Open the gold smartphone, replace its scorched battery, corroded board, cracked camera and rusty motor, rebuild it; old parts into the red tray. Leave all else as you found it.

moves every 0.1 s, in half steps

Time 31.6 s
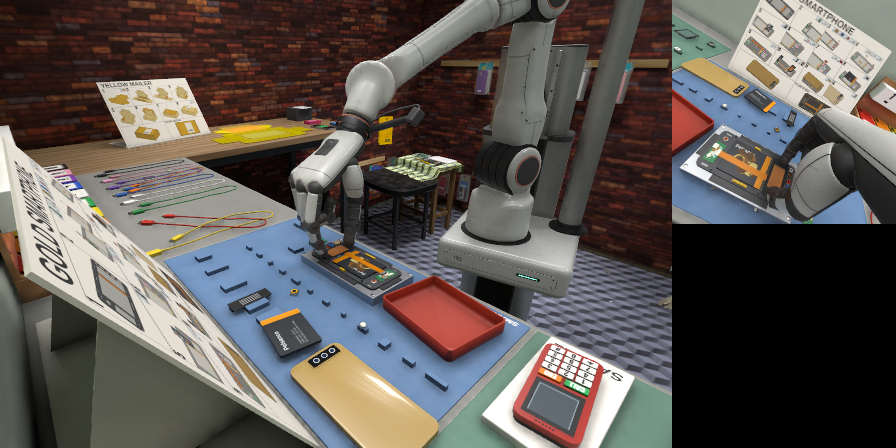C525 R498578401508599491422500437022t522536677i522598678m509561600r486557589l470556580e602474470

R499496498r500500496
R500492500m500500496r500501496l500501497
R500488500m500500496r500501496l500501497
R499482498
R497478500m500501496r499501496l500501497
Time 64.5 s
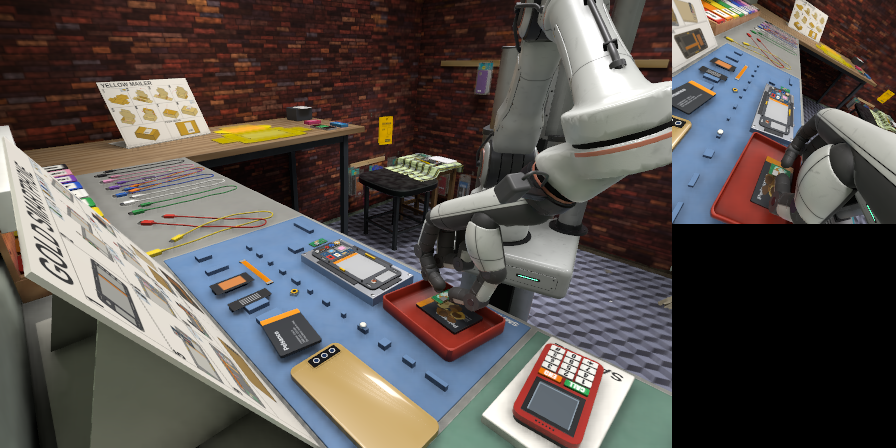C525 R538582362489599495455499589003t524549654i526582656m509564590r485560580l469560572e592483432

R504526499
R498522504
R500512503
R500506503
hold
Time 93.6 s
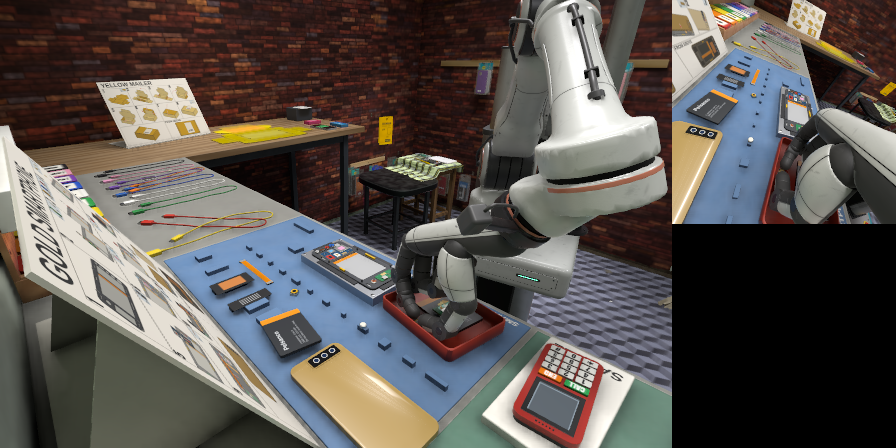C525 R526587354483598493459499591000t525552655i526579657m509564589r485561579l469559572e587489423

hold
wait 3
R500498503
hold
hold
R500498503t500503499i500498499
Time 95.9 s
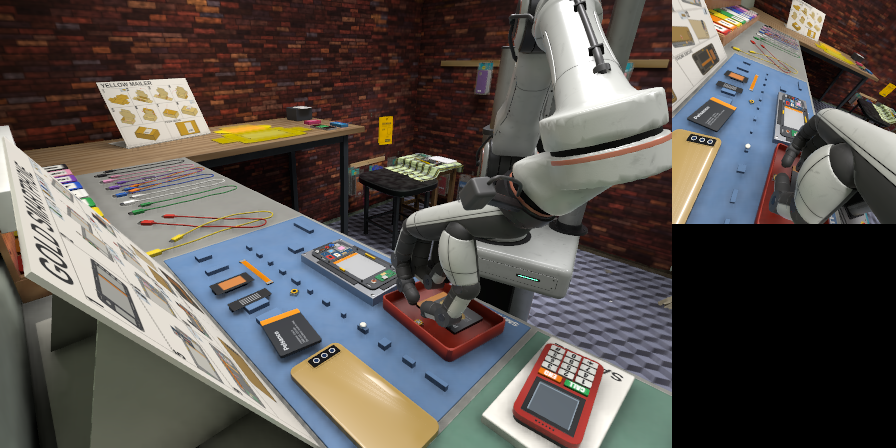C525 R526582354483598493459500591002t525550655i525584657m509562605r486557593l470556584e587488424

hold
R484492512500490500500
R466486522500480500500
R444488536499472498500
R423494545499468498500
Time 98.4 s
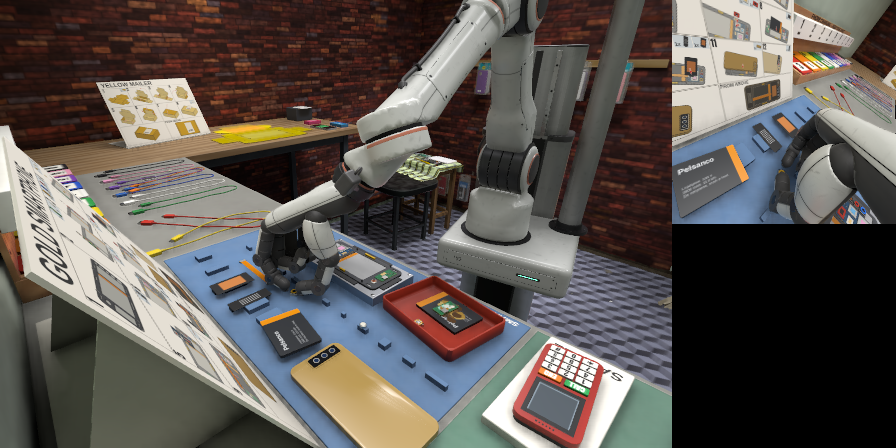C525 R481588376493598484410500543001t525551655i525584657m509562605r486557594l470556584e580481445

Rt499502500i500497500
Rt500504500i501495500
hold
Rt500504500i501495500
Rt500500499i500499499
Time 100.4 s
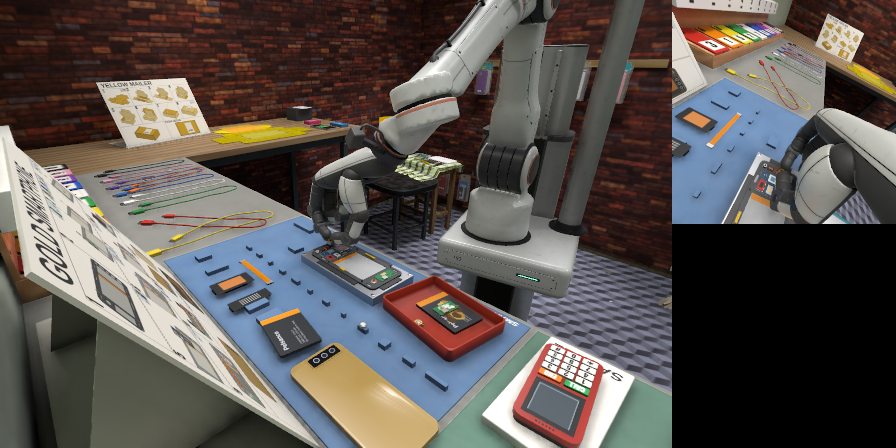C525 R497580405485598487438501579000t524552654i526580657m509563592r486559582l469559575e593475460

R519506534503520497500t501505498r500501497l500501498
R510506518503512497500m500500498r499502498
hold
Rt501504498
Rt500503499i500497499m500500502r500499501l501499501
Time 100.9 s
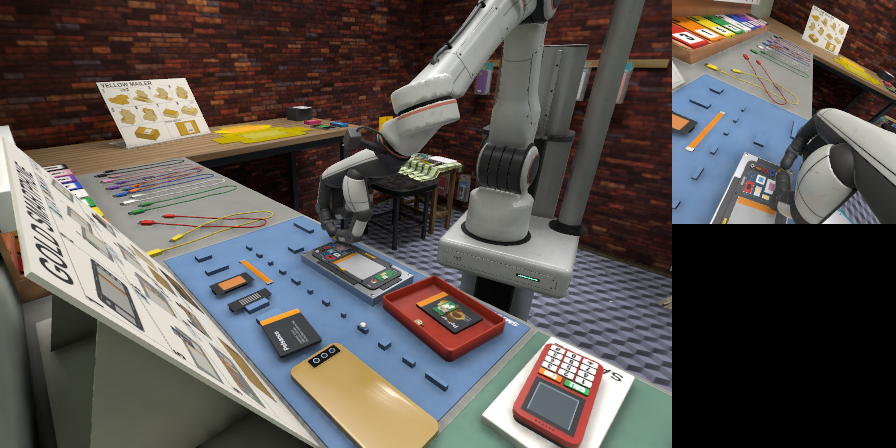C525 R498581409485598490444500583000t525552655i526580657m509563589r485561580l469559573e594475460

Ri500498499m500499504r500499503l501498503
Rm500499505r500498504
R501502502499500493500m500499504l501499503
R503506500498500483500
R500508500498500483500
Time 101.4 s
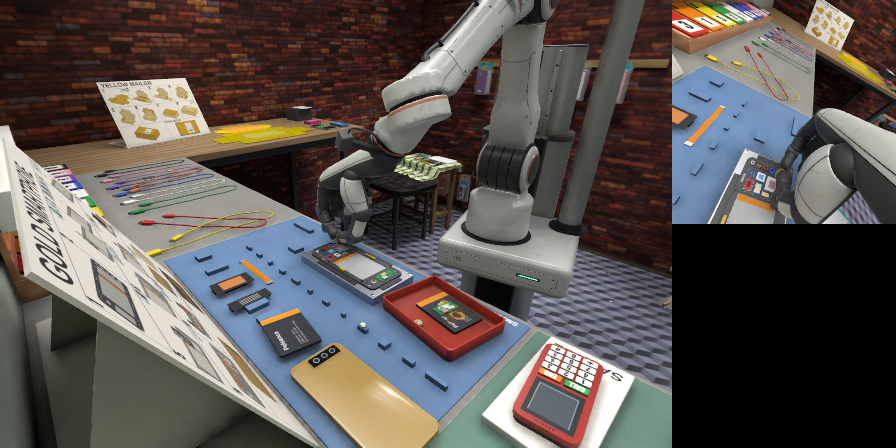C525 R499583409493599489444505583000t524553655i526580657m509562595r486559584l469557577e592475459

R500508500499500490500t501502499m500500501r500500501l501500501
R501506502
R498502501
R496500501500500503500
R497500500500500506500
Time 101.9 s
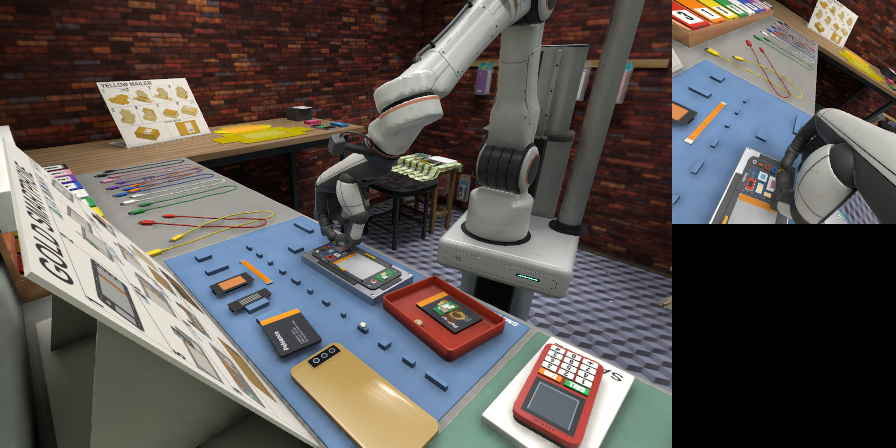C525 R499584408494599489444506583000t525552655i526580657m509562596r486559585l470557578e591476458

R500500500501500510500
R501500502502500514500
R504500502500500513500
R503502503501500507500
hold
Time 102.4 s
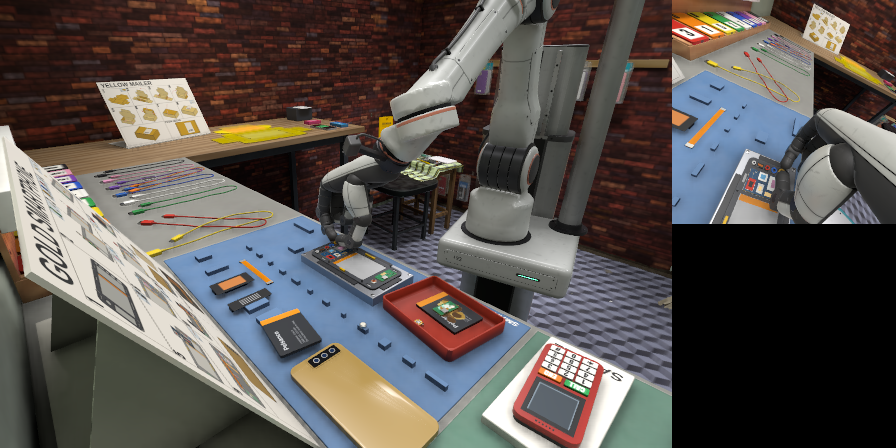C525 R499584408485598490444500583000t525552654i526580657m509562596r486559585l470557578e593475459

hold
hold
Rt500504499i501497499m500501500r500500499l500500499
Ri501496499m500501498r500501498l500501498
Rt500504498i501496498m500501497r500501497
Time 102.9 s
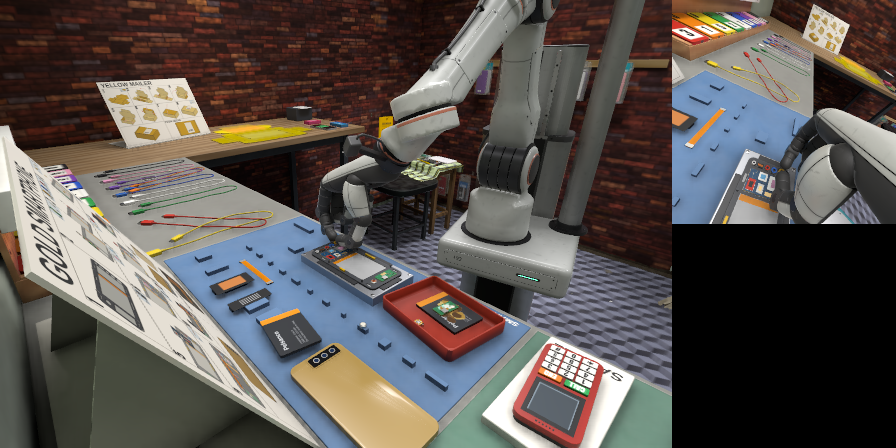C525 R499584409485598490444500583000t525552654i526580657m509563594r486560584l469558576e593475459

Rt500505498i500495498m500501496r500501497l501501497
Rm500501496r500501497
Rr500501497l500501498
hold
hold
Rt500503499i500498499
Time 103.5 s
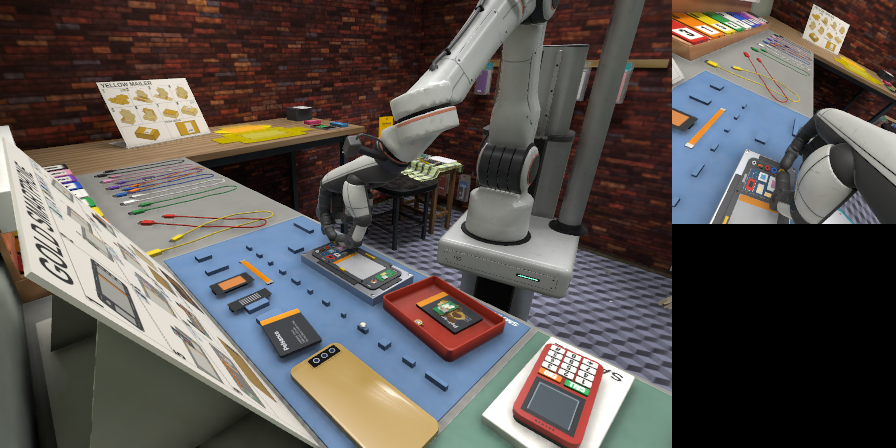C525 R499584409485598490444500583000t525552654i526580657m510564590r486561580l469559573e593475459

Rt500501500i500499500r500500501
Rt500499500i500501500
Rt500498500i500502500
Rt500497500i500503500
hold
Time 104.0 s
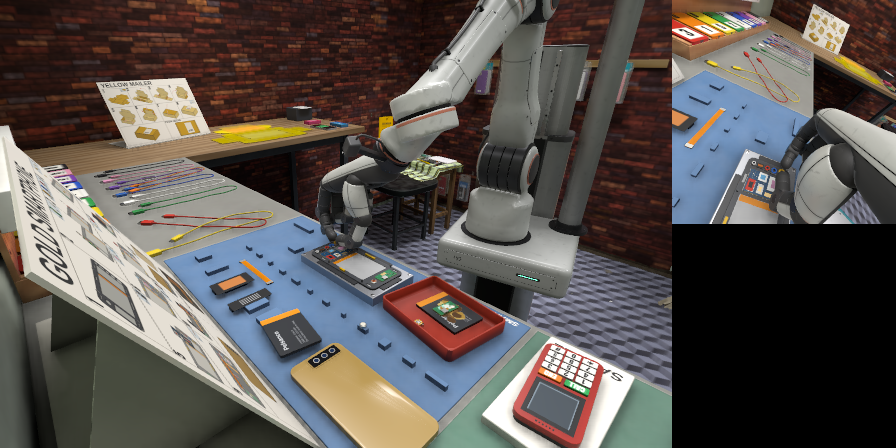C525 R498584409486598490444500583000t525551654i526582657m510564590r486561581l469559573e593475459

Rt500497501
Rt500497501
R502498499
R502492499t500497502
R507488502
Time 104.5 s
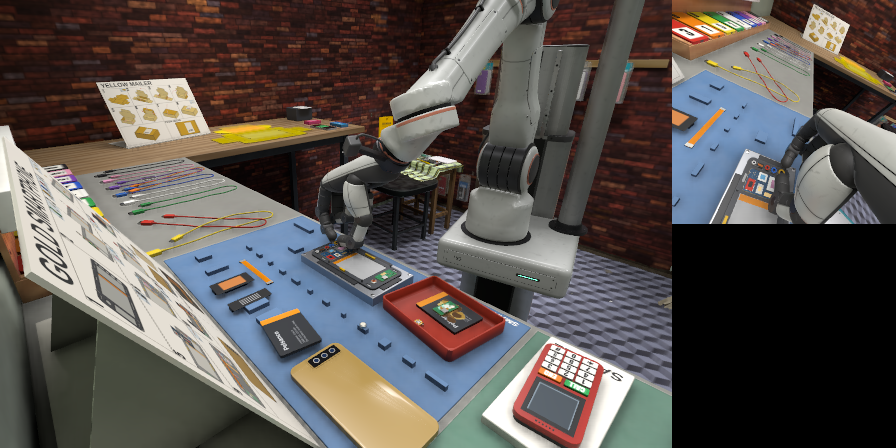C525 R499583408486598490444500583004t525548655i526583657m510564590r486561581l469559573e593475459

R518484506t499500500i499502499m500499505r500499503l500499502
R521486506t499502499i499501499m500498509l502496504
R513492502m499498510r500496506l501498504
Rm500498506r500496506l501497505
Rt500501500m500499505r500497505l500499507
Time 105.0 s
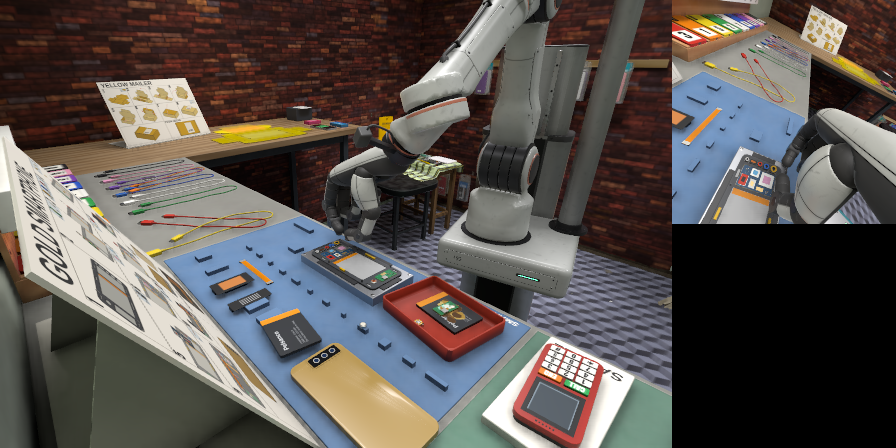C525 R502581409485598490444500583002t524549654i525584657m509561600r486556587l469556578e596475462

Rm500500503r500500503
R500500503m499501503r500500503l501501504
R500500500m499501502
R507496486502500499500i500499500m500501502r500501502
R514492470506502498500i500499500m500501502r500501502
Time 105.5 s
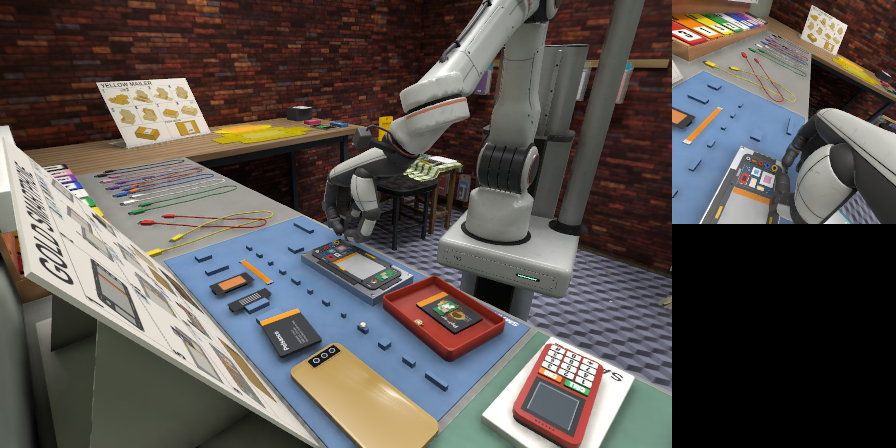C525 R502581408486599490444500583002t524550655i525584657m509561604r486556592l470556584e595475461

R522494449509502495500
R528498428508502493500
R535500415506502492500
R536500410506502492500
R534500417508502493500
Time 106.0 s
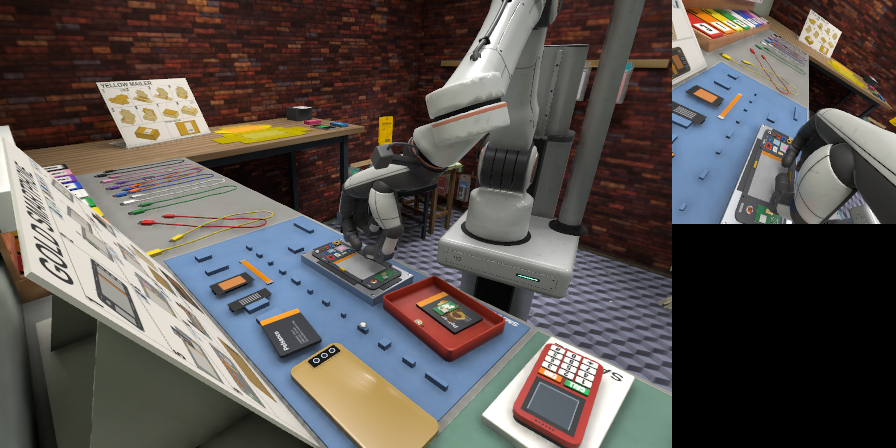C525 R511580389491600499446496584002t524550655i525584657m509562605r486557594l470556585e588478446

R531500428506502492500
R524502445505502493500
R514504464503500495500
R506502482
R502500496i501500500
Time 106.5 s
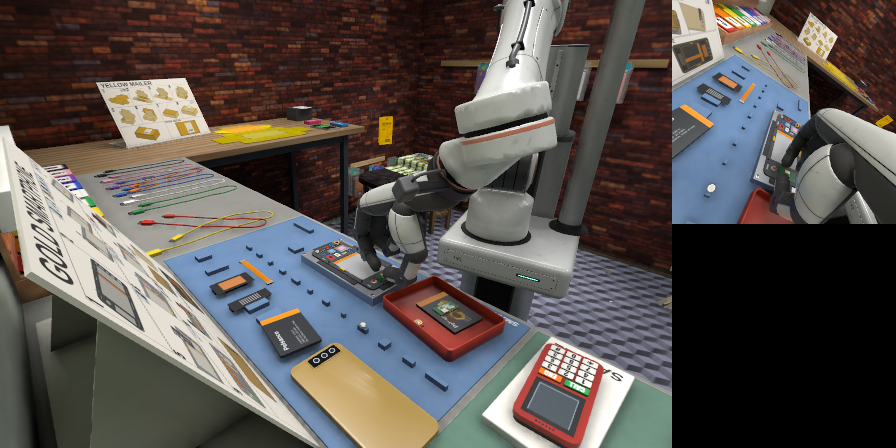C525 R516581376495600504447494585002t524550655i525584657m509562605r486557594l470556585e585483434

R501498502499500498500
R500498503
Ri499500500
R498500504
R487508503492500507500
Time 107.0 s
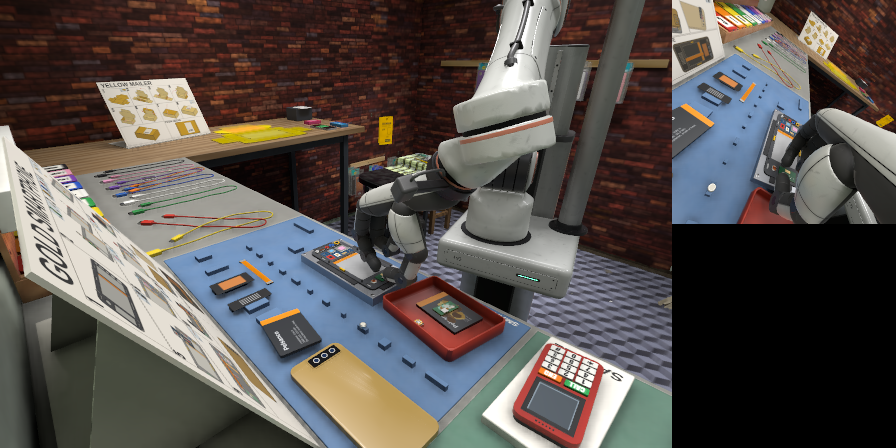C525 R516581376496600504447494585002t524550655i526584657m509562605r486557594l470556585e585483435

R476518505485500510500
R481518506488500508500
R494512502
R500506500
hold
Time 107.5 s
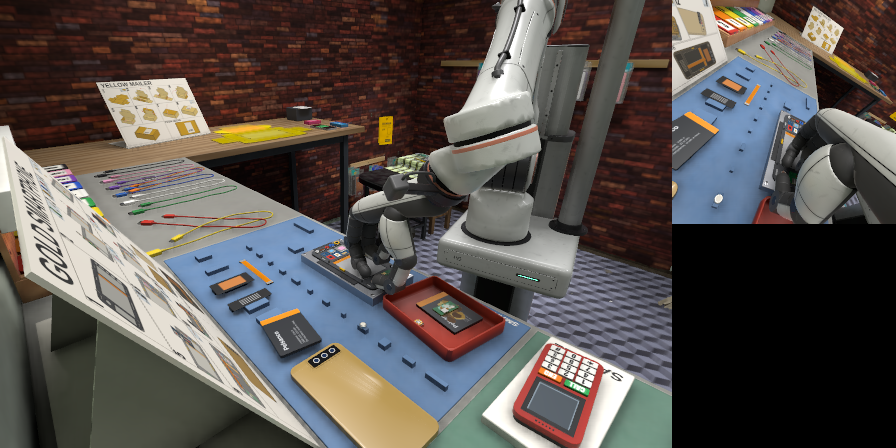C525 R512584376491600497447498585001t524550654i526584656m509562605r486557594l470556585e585482437

Ri500499500
hold
Rt500501500i500498500
Rt500504500i500495500
hold
Rt500504500i500496500
Rt500498500i500496500
Ri500496500
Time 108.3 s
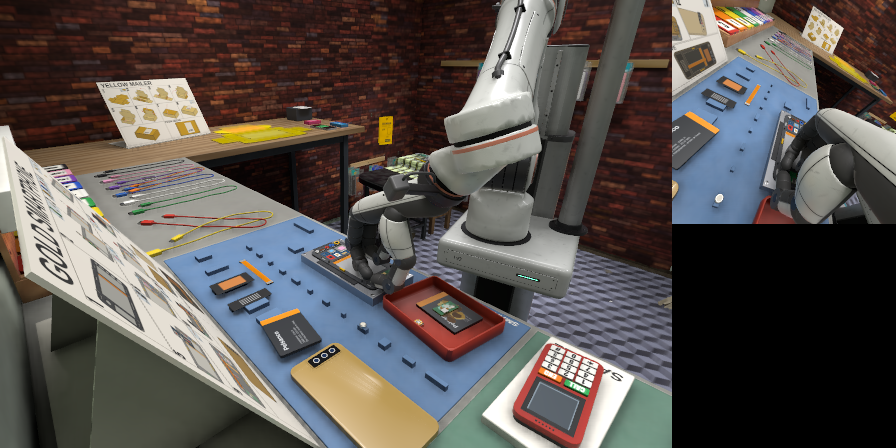C525 R512584375491600497447498585000t524553654i526579656m509562605r486557594l470556585e585482437

Rt500499500i500500501
Rt501505499i501497499m500500499r500501499l500500499
Rt501510497i501493496m500500495r500500496l500500496
Rt502512495i502489494l501500496
R501502502m500500495r499500496l501501496
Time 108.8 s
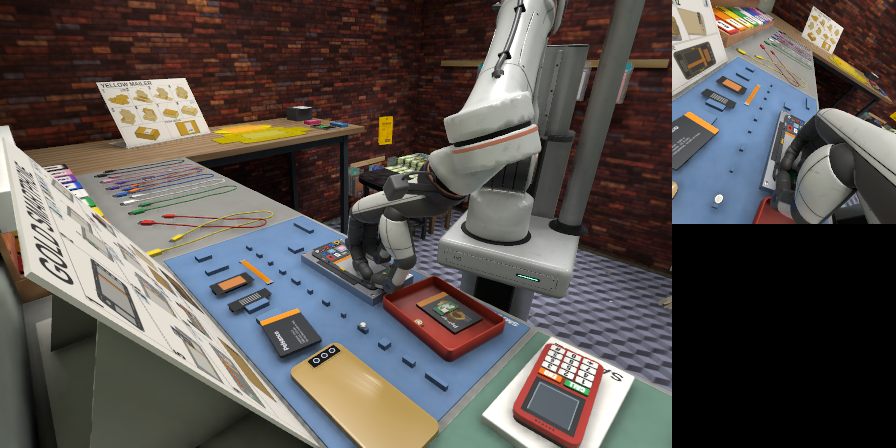C525 R512584376491599497447498585000t524553654i526578657m509562601r486557590l470556581e585482437

R501494502m500500496r499500496l501501496
R500484503t501512495m500500496r500500496
R500478503m500500496r500501496l500501497
R500480503t501513494m500500496r500501496l500501497
R500486500m500500496r500501496l500501497
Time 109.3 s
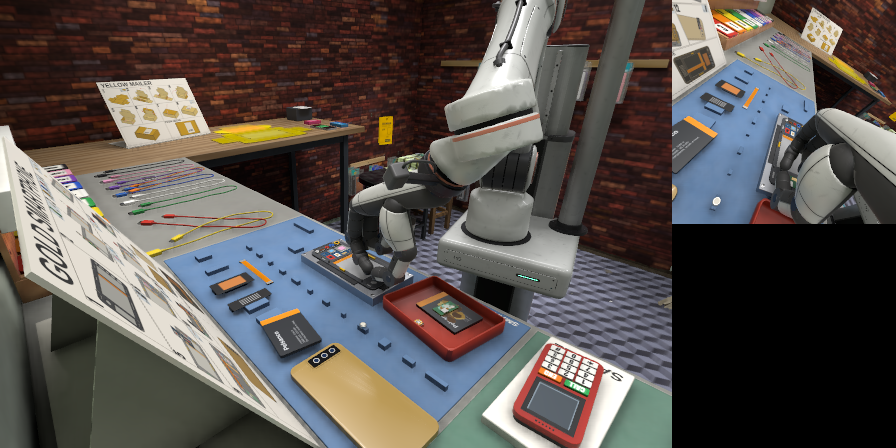C525 R512581376491600497447498585000t524553655i526578656m509562595r486557584l470558576e586482438

Rm500500496r500501497l500501497
hold
Rm500501497r499502498l500501498
R501500502t502511494i502490495m500502498
R509500492500504500500t501509495i501492496r499502499
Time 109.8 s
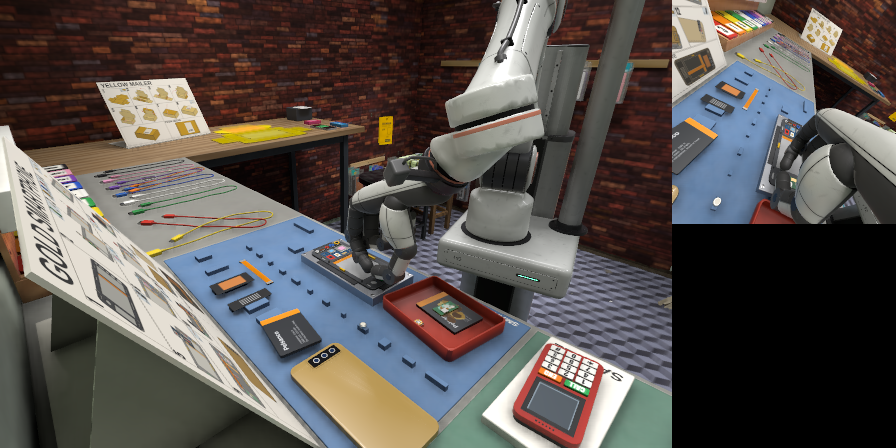C525 R512580375491600497447498585000t524553655i527578657m509563589r486559580l469559572e586482438

R521498479500508500500t501508496i501494497r500502499
R537498463498510501500t501507496
R548500451500512500500t501506497i501495498
R552500444500512500500
R552502444500512500500t500505497i500496498
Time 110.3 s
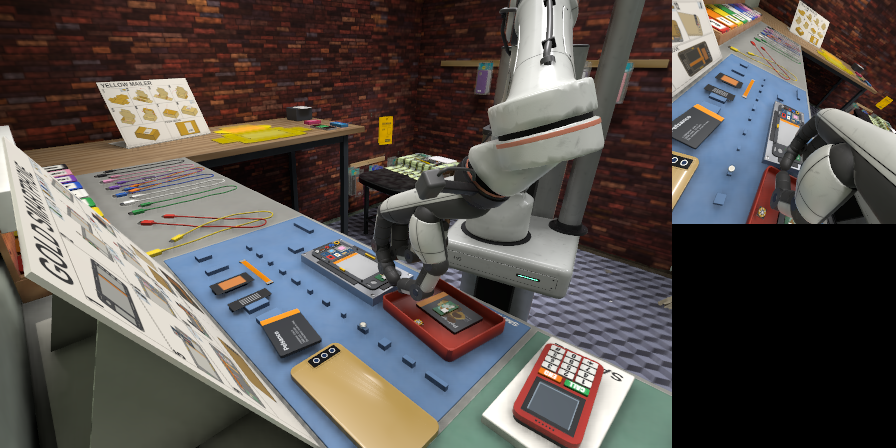C525 R522580364490599498456497590000t524553655i526578657m509564589r486561580l469559572e586486429

R541508456499510498500
R526518472499508498500
R514524488499506498500t501504498i501496498
R504528499m500500501l501500501
R500522503r500500501
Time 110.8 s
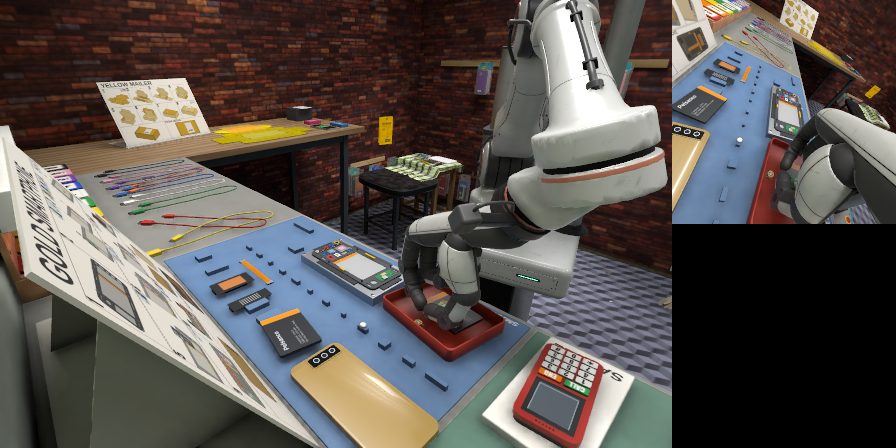C525 R529586357489599499462497593000t525553655i526578657m509564589r486561580l469559572e586490422

R498514504
R498506501m500500501
hold
hold
hold
Rt500502499i500498499
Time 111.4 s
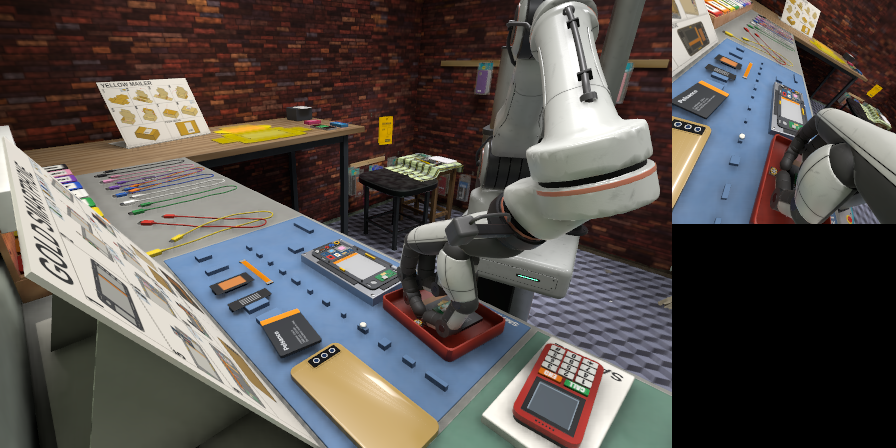C525 R529588357490599498462498593000t525553654i526578657m509564590r486561581l469559573e586491421

Rt500501500i500499500
Rt500499500i500501500
Rt500498500i500502500
Rt500497500i500503500
Rt500497500i499505500m500498505r500497504l500498505
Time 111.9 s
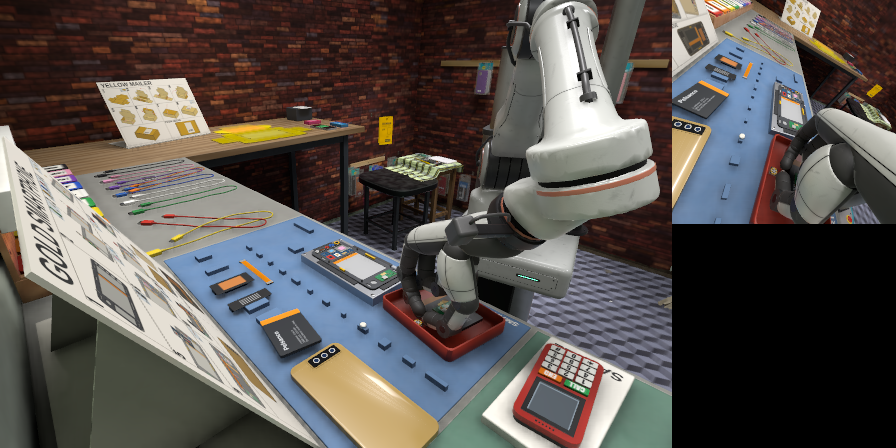C525 R529588357490599498462498593000t525551655i526580657m509564591r486561581l469559573e586491421

Rm500498510r500497505l500499505
Rm500498510r500496506l501496505
Ri500500499m500500507r500499508l501497505
Rl501499505
R500496503m500500503r500501505l500501504
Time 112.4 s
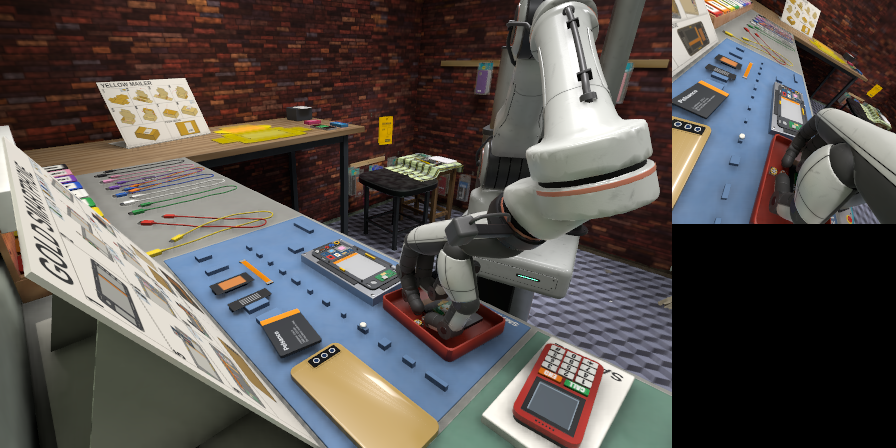C525 R529588357490599498462498593002t524549654i525584657m509561602r486557591l470555582e586491421

R500492503m499500503l501500502
R500484503l501500502
R500470503
R500468503m500501501
hold
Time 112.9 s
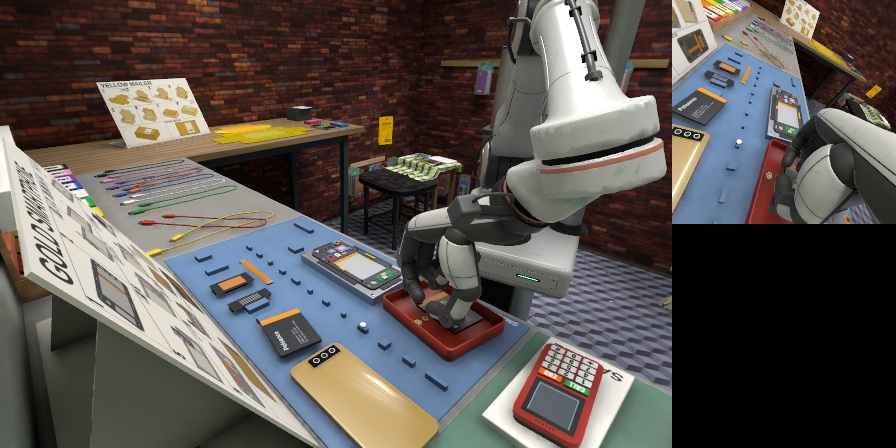C525 R529583357490599498462498593002t524549654i526584657m509561605r486557593l470556585e586489423

hold
hold
hold
R501492502
R498486501
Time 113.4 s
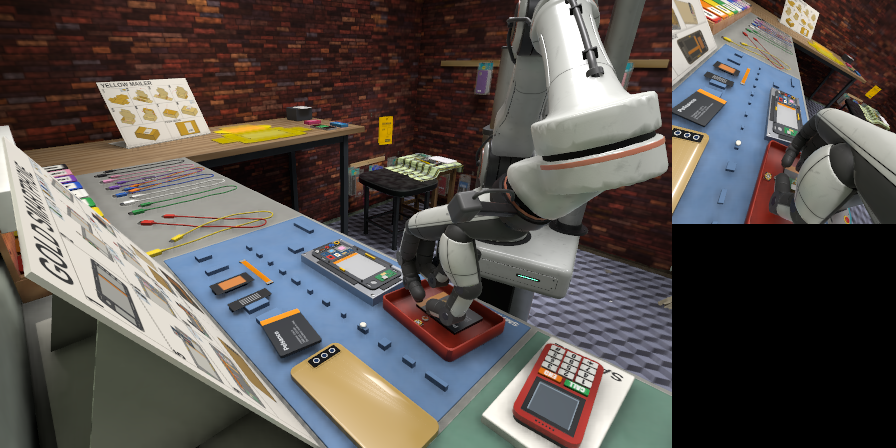C525 R529582357490599498462498593002t524549654i526584657m509562605r486557593l470556585e586490423

R486486499502496499500
R472488495503492497500
R452494491503488495500
R439496487503488495500
R434502488505488496500
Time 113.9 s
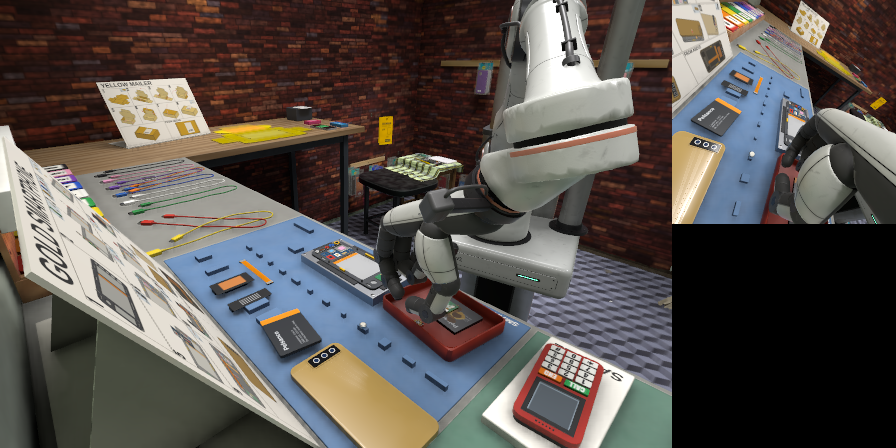C525 R519580355494600501455496589002t524549654i526584657m509562605r486557593l470556585e582493420

R441508487505486496500
R459514493503488497500
R482518497502492499500
R494512500
hold
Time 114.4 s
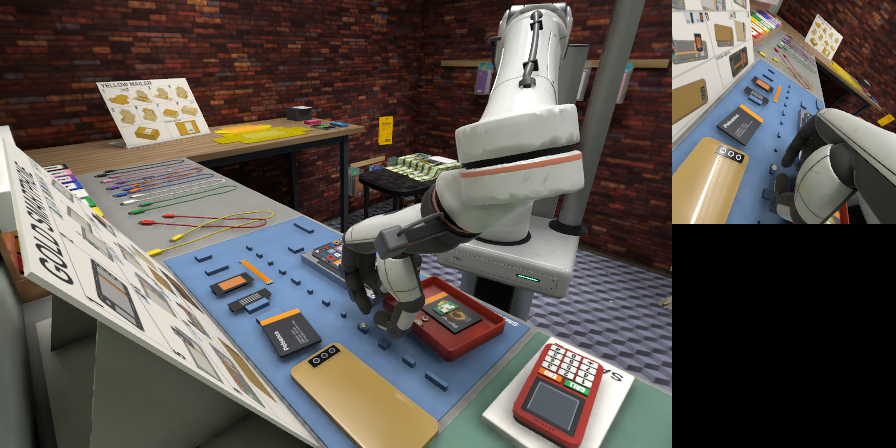C525 R510584353497600504447495585002t525549654i526584657m509562605r486557593l470556585e578497416

Ri501500500m499500500
hold
R497498503500498500500
R483506502
R472514501
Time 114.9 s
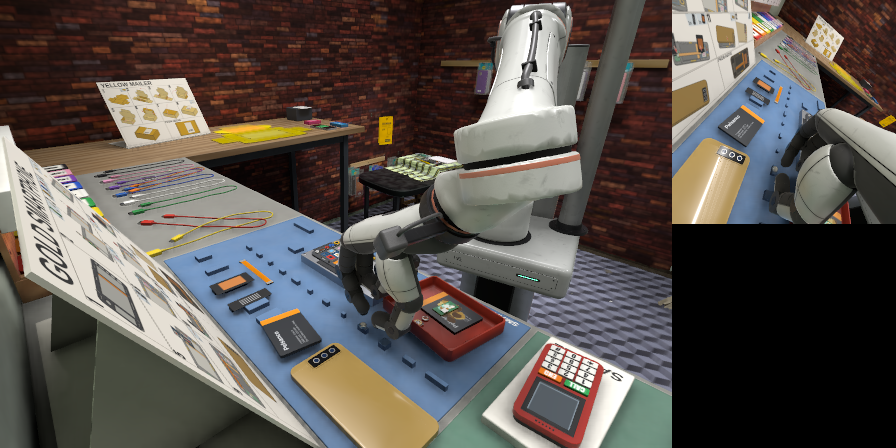C525 R509584353496600504447495584002t525549654i527584657m508562605r486557593l470556585e577497416

R480516501i499500500m501500500
R494510502
R501502502
hold
hold
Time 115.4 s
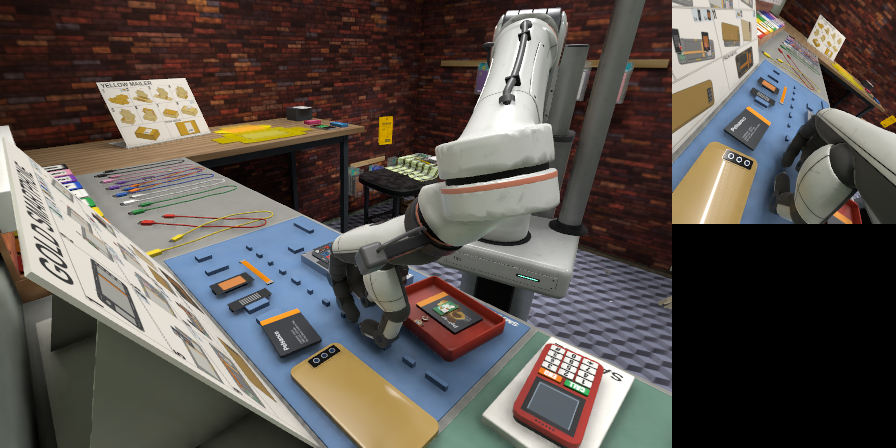C525 R506587353496600504447495584002t525549654i526584657m509562605r486557593l470556585e576499415

hold
Rt500505500i500495500
hold
Ri501495500
Rt500503500i501495500
Rt500503500i501495500
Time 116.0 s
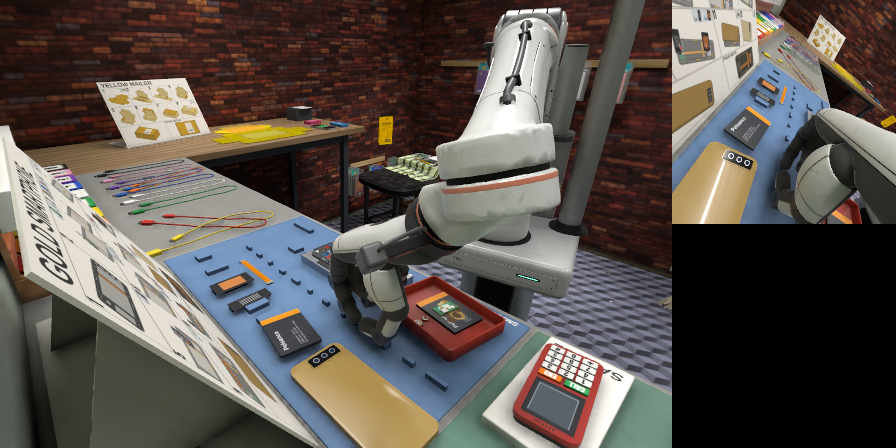C525 R506587353496600504447495584000t524554655i526579658m509562605r486557593l470556585e576499415

Rt500500499i500499499
Rt500502498i500497497m500500497r500500497l500500497
Rt501503497m500500495r500500496
Rt501504498i501496498r500500496l501500496
R500498503t501505498m500500495r500500496l501501496
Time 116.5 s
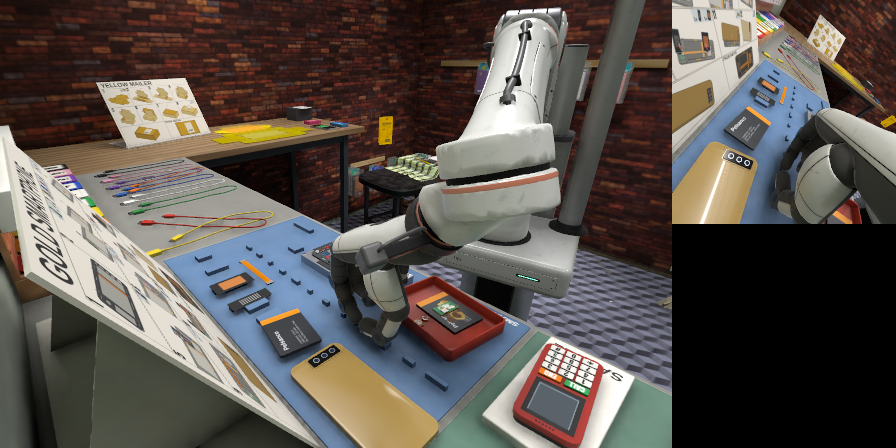C525 R506587353496600504447495584000t525553654i527578657m509562600r486557589l470556581e576499415

R500494503m500500496r499500496
R500490503m500500496r499501496l500501497
R500490503i500496498m500500496r500501496l500501497
hold
Rm500501497r500501497l500501497
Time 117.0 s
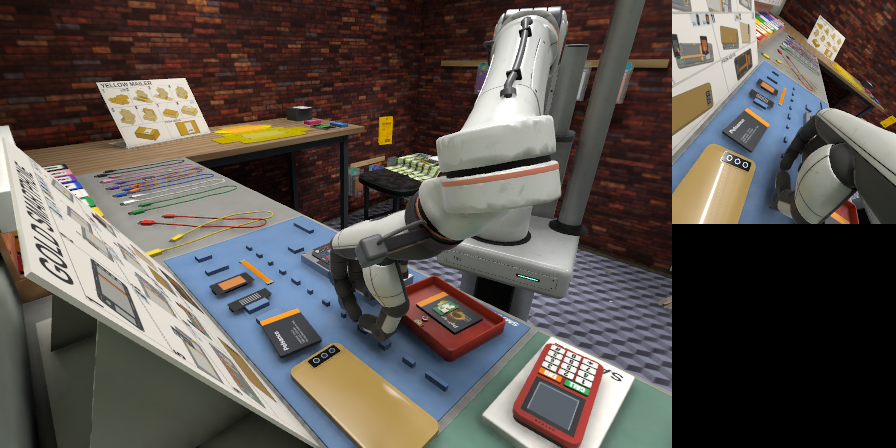C525 R506586353496600504447495584000t525553655i526578657m509562594r486558584l470558576e576498415

hold
Rm500501498r499502498
R502490506
R505476515
R510472536
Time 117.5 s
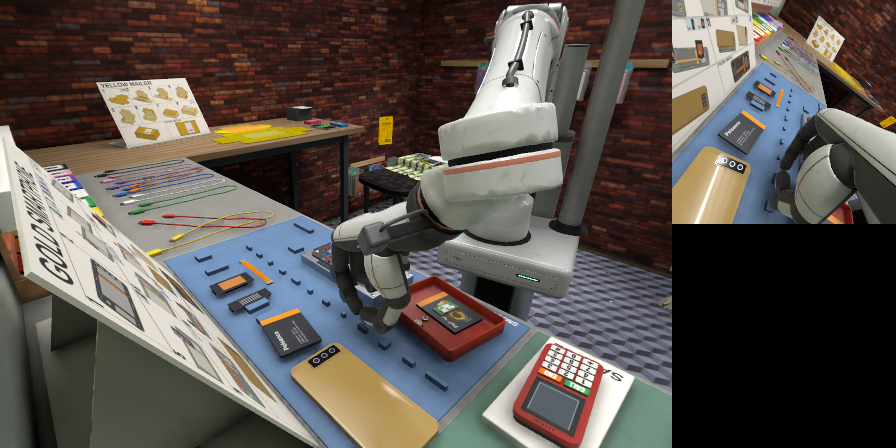C525 R507583355496600504447495584000t525553655i526578657m509563592r486560581l469558574e576497416

R517482562
R520490578
R521494580
R517500565
R512506545
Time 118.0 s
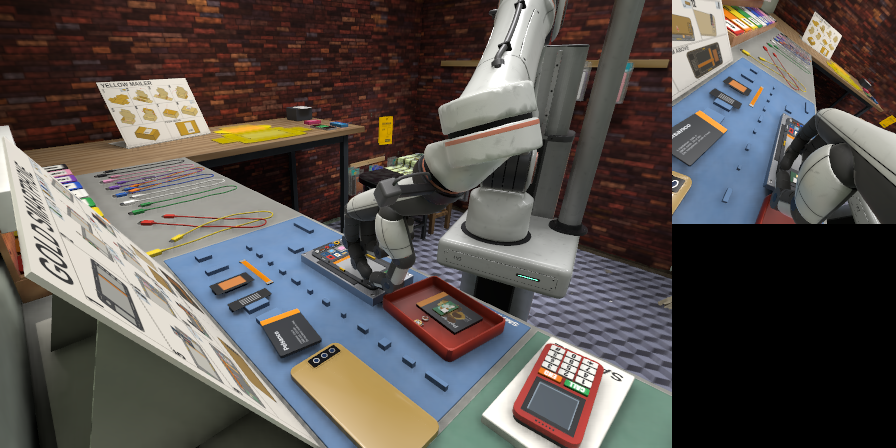C525 R512581373496600503446495584000t525553655i526578657m509563592r486560581l469558574e582485431

R507506526
hold
hold
R501498502
hold
hold
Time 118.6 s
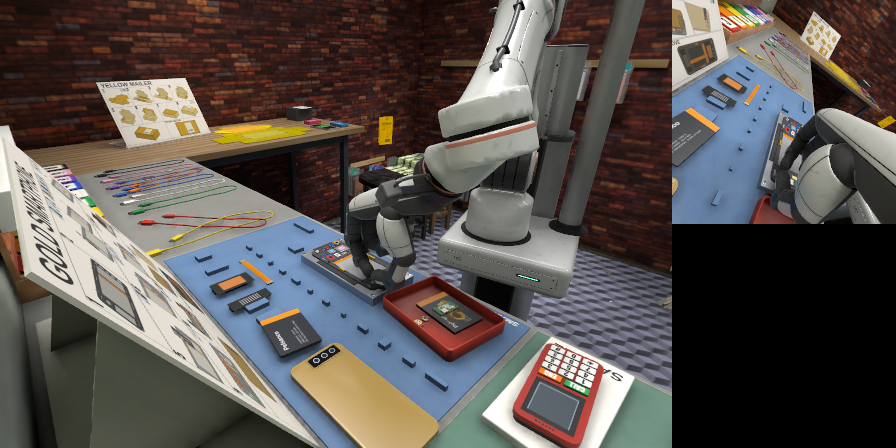C525 R513582375496600504447495584000t525553655i526578657m509563592r486560581l469558574e583484433

R501502504489500512500
R504508505481500521500
R507506505486500515500
R503504503494500505500
R500502503
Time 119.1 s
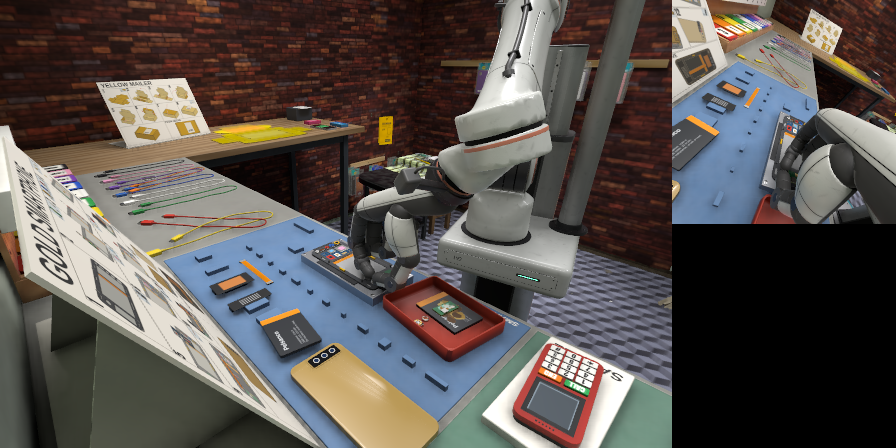C525 R513584375486599494447497585000t525553655i526578657m509563592r486560581l469558574e587481438

R501500504
R504500505503500497500
R503500503508500493500
R500500500511500488500
R497500500514500483500
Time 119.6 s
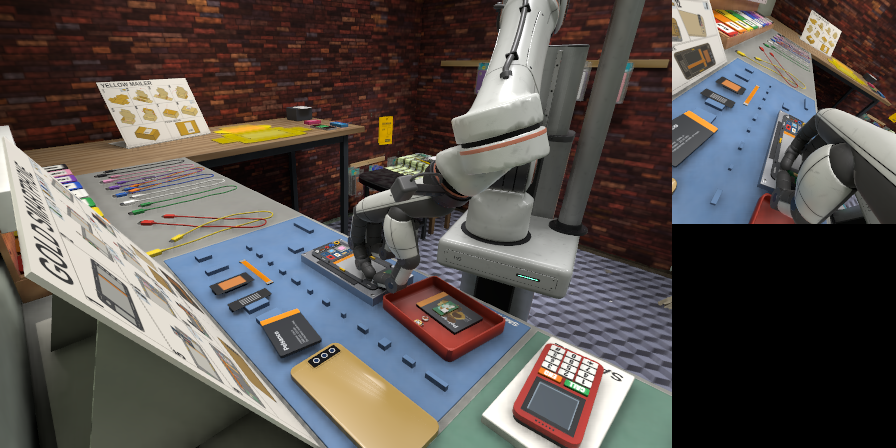C525 R513584376491600499447496585000t525553655i526578657m509563592r486560581l469558574e585483436

R497500500509500487500
hold
hold
hold
Rt500502499i500498499
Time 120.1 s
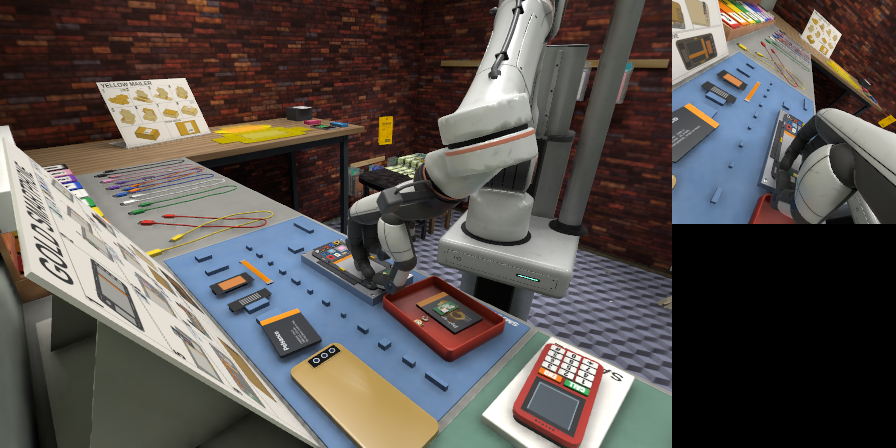C525 R513584376497600504447495584000t525554655i526578657m509563592r486560581l469558574e583484433

Rt500499500i500499500
Ri500501500
Rt500498500i500502500
Rt500497500i500503500
Rt500497500i499504500
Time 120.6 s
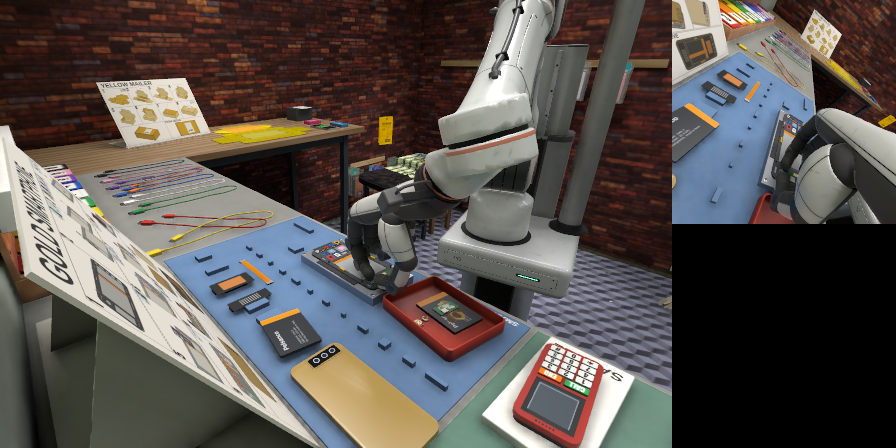C525 R513584376497600503447495584000t524551655i526580657m509563592r486560581l469558574e583484433

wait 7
Rr501500500l499500500
hold
hold
R501494502r499500500l501500500
R501490502
R507484502i500501500m500499505r499499503l502498503
